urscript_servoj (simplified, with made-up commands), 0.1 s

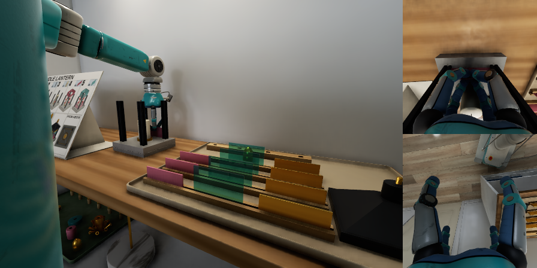R joints 107 78 -68 120 121 -99 10, 354 -247 1050, 0 0 -100, 50 86 0, 126, tips 0 -73 123, 72 0 123, 0 72 123, -72 0 123. L joints 67 94 -77 60 -72 80 -46, 413 695 868, 0 1 -100, 90 -44 0, 3, tips 0 8 122, 8 0 123, 0 -8 122, -8 0 122. Torso joints 343. Base. Head 51 12. Camera 136 72 986, 61 76 -21, 78 -63 0
right: servoj([1.8684, 1.3541, -1.1873, 2.1013, 2.1069, -1.7196, 0.1752])
right: rq_move(0)
right: set_thumb([0.000, -0.073, 0.123])
right: set_index([0.072, 0.000, 0.123])
right: set_middle([0.000, 0.072, 0.123])
right: set_ring([-0.072, 0.000, 0.123])
left: servoj([1.1690, 1.6383, -1.3460, 1.0514, -1.2596, 1.4049, -0.7950])
left: rq_move(249)
left: set_thumb([0.000, 0.008, 0.122])
left: set_index([0.008, 0.000, 0.123])
left: set_middle([0.000, -0.008, 0.122])
left: set_ring([-0.008, 0.000, 0.122])
set_torso([0.343])
set_base([0.000, 0.000, 0.0000])
set_head([0.8953, 0.2126])

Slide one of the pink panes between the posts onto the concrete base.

right: servoj([1.8691, 1.3528, -1.1874, 2.1010, 2.1070, -1.7200, 0.1762])
left: servoj([1.1642, 1.6362, -1.3459, 1.0463, -1.2540, 1.4012, -0.7997])
left: rq_move(255)
left: set_thumb([0.000, 0.003, 0.119])
left: set_index([0.000, 0.000, 0.119])
left: set_middle([0.000, -0.001, 0.118])
left: set_ring([0.000, 0.000, 0.118])
set_base([0.000, 0.000, -0.0002])
